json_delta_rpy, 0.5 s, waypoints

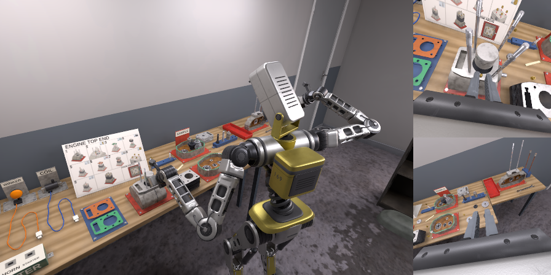R 406 -347 448, 80 17 -57, 20 -98 -1, 14. L 325 520 145, 69 22 -69, 31 -95 0, 14. Base. Camera -596 633 893, 81 -35 -47, -38 -93 4

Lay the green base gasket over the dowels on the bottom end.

{"right": {"position": {"x": -0.4, "y": -0.2, "z": 0.1}}, "left": {"position": {"x": -17.3, "y": 1.1, "z": 16.2}, "rotation": {"roll": -0.1, "pitch": 0.0, "yaw": 0.0}}, "base": {"forward": -0.1, "left": 0.0, "turn_left": 0.0}}
